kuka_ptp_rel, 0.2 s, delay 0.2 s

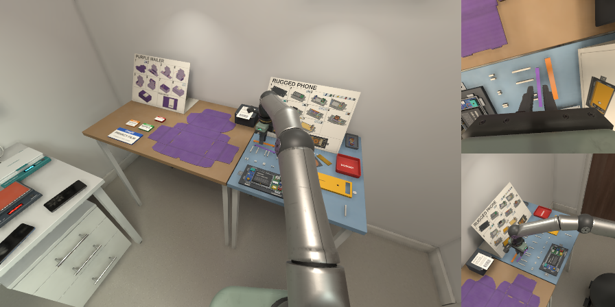R joints -1 68 8 38 -7 74 -56, 761 48 52, 0 0 -100, 88 -47 0, 18. Torso joints 526. Base. Camera 14 156 691, 71 5 -70, 7 -100 0

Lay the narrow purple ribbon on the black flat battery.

PTP_REL {A1 0.28, A2 -3.35, A3 -0.80, A4 8.52, A5 -0.92, A6 -7.61, A7 0.78}
